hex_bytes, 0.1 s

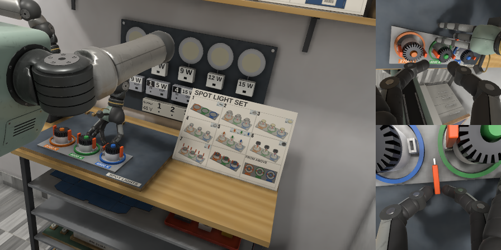R -241 585 1030, -9 96 -27, -93 1 36, 13, tips 0 -17 145, 23 90 139, 0 13 147, -23 88 140. L -408 413 1083, 42 90 -14, 90 -43 -8, 26, tips 0 23 145, 23 -103 129, 0 -21 146, -23 -102 129. Base. Camera 626, 5 41 91, 99 -13 0

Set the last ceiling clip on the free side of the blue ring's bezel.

82A7FF80B800800800DE680080080080082D7E08008008008008307DD800800800800800800CC6800800800800800800800800800800800800800800800
